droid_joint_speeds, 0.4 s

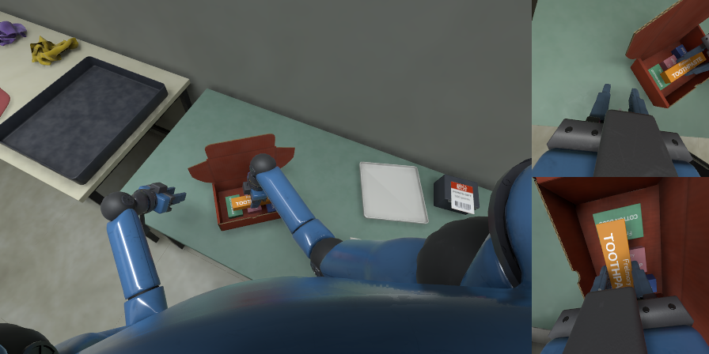R joints -18 10 79 9 -86 -73, 476 -48 69, 0 17 -99, 100 1 0, 39. L joints 13 -4 104 31 -79 -52, 505 200 163, 45 -41 -79, -64 -77 4, 35. Torso joints 799. Base. Head -12 61. Camera 95 -14 926, 47 -10 -88, -21 -98 0

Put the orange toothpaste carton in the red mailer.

[0.01, 0.03, -0.17, 0.01, 0.13, -0.03, 0.42, 0.00, 0.01, -0.01, 0.00, 0.00, 0.00, 0.62, 0.000, 0.000, 0.000, 0.000, 0.00, 0.00]
